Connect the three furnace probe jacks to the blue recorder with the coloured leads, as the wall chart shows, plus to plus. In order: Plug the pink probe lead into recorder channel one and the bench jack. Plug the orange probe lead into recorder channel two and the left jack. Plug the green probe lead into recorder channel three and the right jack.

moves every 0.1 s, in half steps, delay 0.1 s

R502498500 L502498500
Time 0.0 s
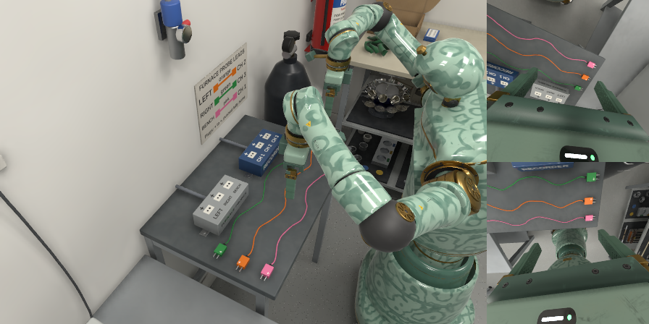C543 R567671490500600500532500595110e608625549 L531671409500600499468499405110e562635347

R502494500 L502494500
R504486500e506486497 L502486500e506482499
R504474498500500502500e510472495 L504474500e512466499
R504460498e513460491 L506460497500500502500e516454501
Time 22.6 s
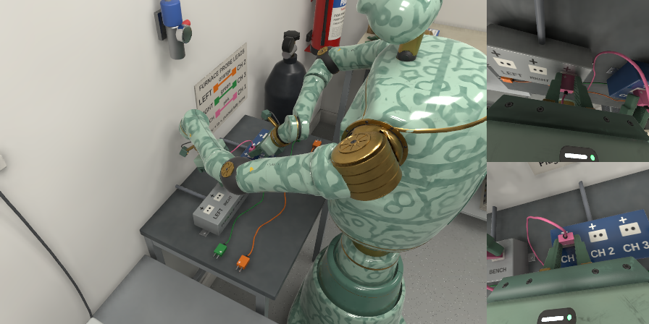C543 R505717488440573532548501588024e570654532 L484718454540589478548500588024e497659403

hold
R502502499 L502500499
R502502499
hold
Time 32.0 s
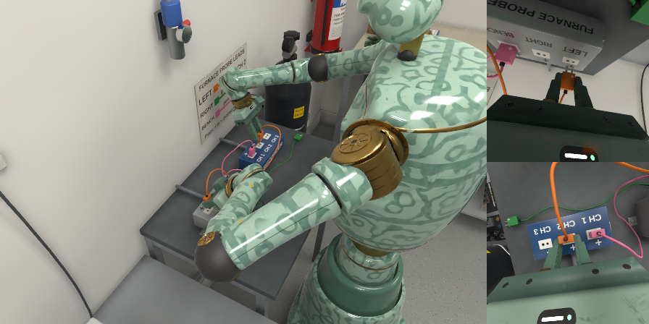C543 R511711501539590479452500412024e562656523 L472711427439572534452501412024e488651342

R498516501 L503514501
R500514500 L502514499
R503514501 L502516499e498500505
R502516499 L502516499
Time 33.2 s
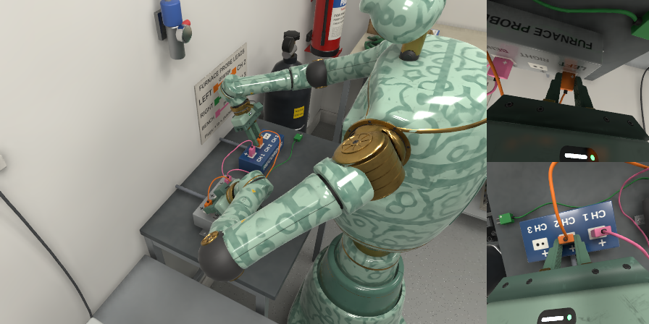C543 R511718501540589477453499412024e560659518 L472718427439572533453500412024e488653344

R502496499 L502496499
hold
hold
R500498500500498500520 L502496499501498502520
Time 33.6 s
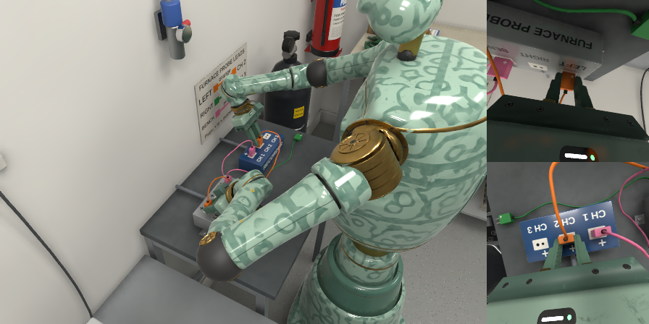C543 R511718501540589478453499412024e561659519 L472718428439573533453500412024e488653344

L502498499
hold
hold
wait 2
R502500499
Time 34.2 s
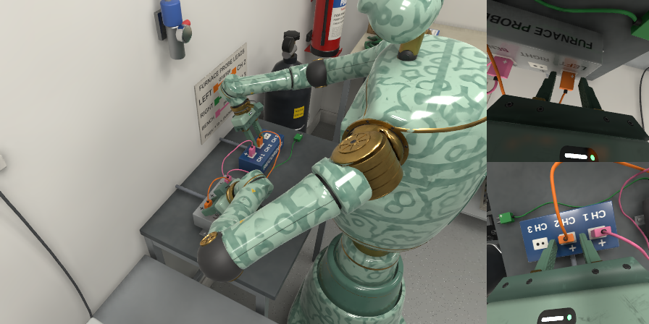C543 R511718501540589478453499412044e561659519 L473717427439572532453500412044e489654344

hold
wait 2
R500484500502500503500 L510482494
R500466500503502505500 L519464489497502499500
R503450501506506506500 L524452486489508497500
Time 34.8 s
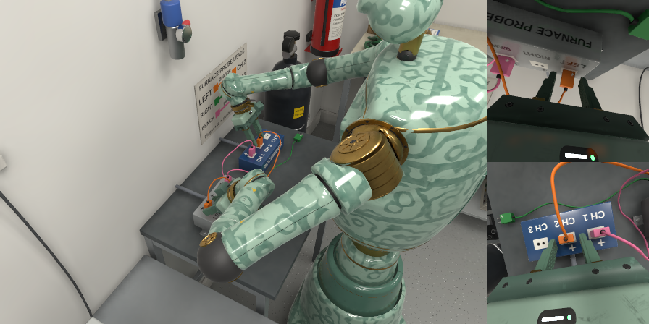C543 R511717501539589478453499412044e561659520 L473716427439572532453500412044e489654343

R505442502509512504500 L524452486477514497500e484466500
R506450503517522502500 L520460487465520494500
R507464505522532502500 L514470488457524492500
R508472507525534504500 L512476489453526490500
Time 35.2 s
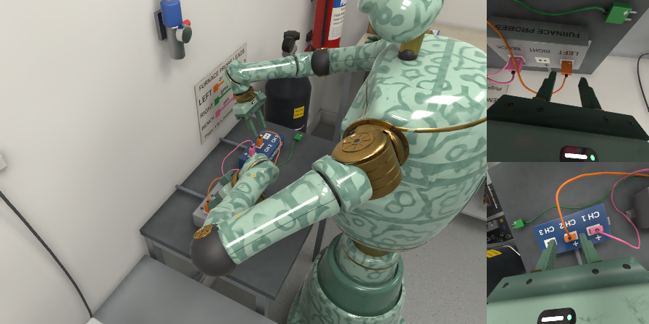C543 R512705502533593484443506418044e564653527 L478706424445579525443485419044e486647343

R511474508526534506500 L512478489451528490500
R516478507527532508500 L512482484451528490500
R517480511527532508500 L511484483451528490500
R523484512527532508500e517484523 L510484481451528490500
